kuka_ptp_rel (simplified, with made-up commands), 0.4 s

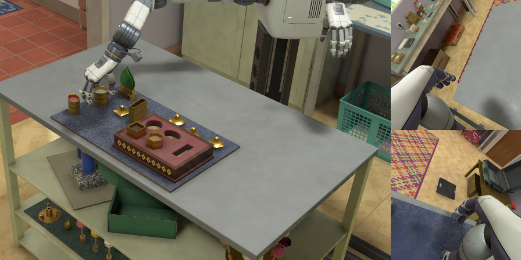R joints 71 89 -77 70 61 -61 58, 450 -773 113, 0 0 -100, 40 -92 0, 58, tips 15 10 125, 24 83 126, 7 83 126, -10 41 65, -21 39 59. L joints 120 17 -93 114 -98 89 -82, 450 -30 290, 0 0 -100, -100 0 0, 96, tips 15 12 123, 21 -106 124, 4 -106 125, -13 -107 122, -28 -104 102. Torso joints 644. Base. Camera 2106 -820 1087, -82 18 -55, 17 98 7

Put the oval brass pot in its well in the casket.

R: PTP_REL {A1 -3.21, A2 5.20, A3 -1.44, A4 -5.22, A5 4.73, A6 4.78, A7 -2.51}
R: GRIP(57.3)
R: SET_ring({ring_x 0.0, ring_y -1.0, ring_z 1.0})
